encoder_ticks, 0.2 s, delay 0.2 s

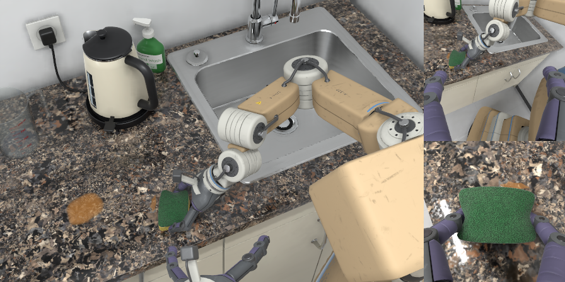R joints 67 44 -74 121 -71 -44 -138, 445 -197 927, 56 20 -80, 33 -94 0, 70, tips 0 -42 146, 0 45 147. L joints 86 30 -43 141 -69 -2 -127, 276 -11 1206, 15 -87 -48, -91 -31 27, 126, tips 0 75 146, 0 -74 147. Torso joints 532. Camera 142 340 1941, 23 -58 -78, -94 -35 -1
2806,2544,1205,3422,1246,1547,482,70,0,-42,146,0,45,147,3022,2388,1554,3655,1264,2031,603,126,0,75,146,0,-74,147,532

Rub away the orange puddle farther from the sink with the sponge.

2788,2635,1236,3335,1362,1643,286,55,0,-38,146,0,37,147,3020,2388,1553,3653,1264,2029,600,126,0,75,146,0,-74,147,532
